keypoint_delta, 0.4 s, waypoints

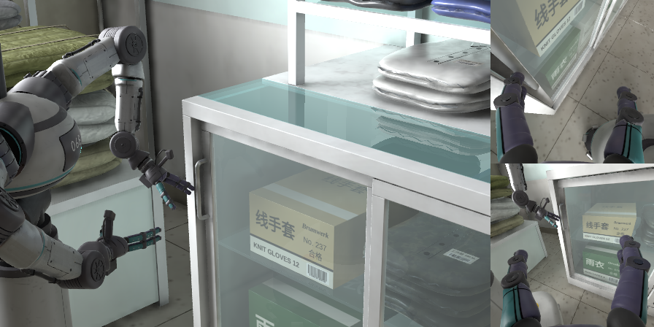R -214 621 1295, 34 7 94, 94 2 -34, 83, tips 0 -50 96, 8 49 97, -8 49 97. L -161 726 1684, 72 65 -25, -32 -1 -95, 83, tips 0 50 96, 8 -49 97, -8 -49 97. Camera 1322, -1 36 93, 100 2 0

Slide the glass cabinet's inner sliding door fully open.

L520502492503496499503496499
